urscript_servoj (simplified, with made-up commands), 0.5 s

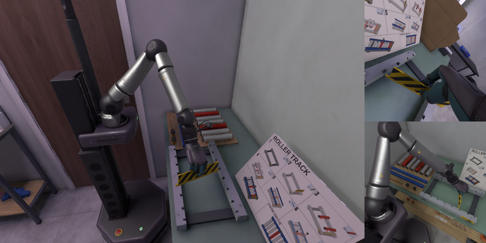R joints -6 47 -49 108 16 11 35, 448 -330 148, -4 -4 -100, 26 -96 3, 0, tips 14 40 124, 23 53 126, 6 54 125, -10 43 56, -22 42 51. Torso joints 733. Base. Camera 325 -833 745, 9 83 -55, 99 -13 -3
servoj([-0.0985, 0.8186, -0.8488, 1.8853, 0.2778, 0.1990, 0.6031])
rq_move(255)
set_thumb([0.014, 0.040, 0.124])
set_index([0.023, 0.053, 0.126])
set_middle([0.006, 0.054, 0.125])
set_ring([-0.010, 0.043, 0.056])
set_little([-0.022, 0.042, 0.051])
set_torso([0.733])
set_base([0.000, 0.000, 0.0000])

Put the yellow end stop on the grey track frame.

servoj([0.1739, 1.0741, -0.8898, 1.4345, 0.3441, 0.4818, 0.7318])
set_thumb([0.017, 0.061, 0.115])
set_index([0.021, 0.041, 0.121])
set_middle([0.005, 0.045, 0.120])
set_ring([-0.010, 0.043, 0.055])
set_little([-0.021, 0.041, 0.051])
set_base([0.000, 0.000, -0.0001])
